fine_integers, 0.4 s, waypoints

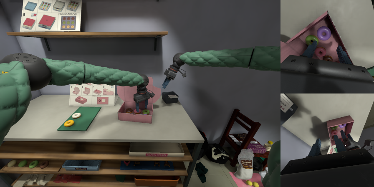R 760 -497 229, 18 37 -91, -86 51 3, 44. L 735 -303 91, 0 0 -100, -24 97 0, 66. Base. Camera 147 -45 509, 84 -35 -42, -39 -92 0
76012,-49735,22909,-13703,24104,3295,4387,73502,-30255,9149,-3810,31166,-23,6634,0,0,0

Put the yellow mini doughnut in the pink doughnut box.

76153,-49622,22868,-13708,24120,3301,4387,81301,-17225,11050,-4939,31016,-52,6634,-4,-6,-7
